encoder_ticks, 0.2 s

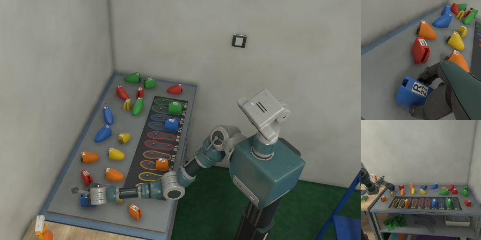R joints 29 13 26 55 -42 -77 109, 519 -536 53, 26 -18 -95, -57 -82 0, 37, tips 15 19 125, 24 72 126, 6 71 126, -10 40 66, -22 39 59. Torso joints 903. Base. Camera 813 461 1519, -46 -57 -68, -81 58 7
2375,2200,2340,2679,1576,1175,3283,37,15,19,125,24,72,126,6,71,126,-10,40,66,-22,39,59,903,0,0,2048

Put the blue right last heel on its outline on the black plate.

2376,2201,2340,2674,1576,1176,3284,22,17,39,120,23,64,123,6,65,123,-10,40,64,-22,39,57,903,0,0,2048
